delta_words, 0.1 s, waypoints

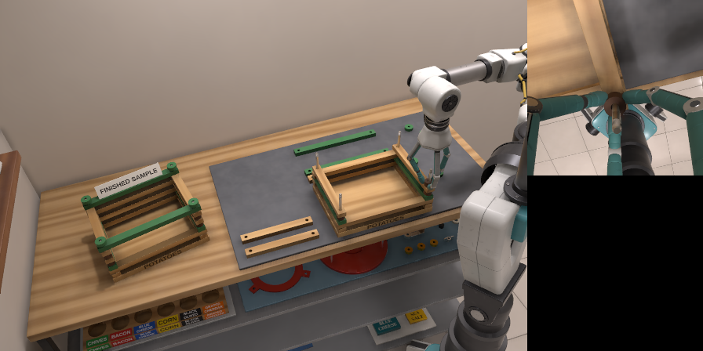R 366 1020 1060, 2 100 0, 87 -1 -50, 18, tips 0 -15 199, 14 8 199, -14 7 199. Base. Camera 1144, -7 66 74, 99 11 0

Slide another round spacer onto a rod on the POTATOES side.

R right 0 tipaway 0 close 15t500499500i500500501m500500501 B500501500
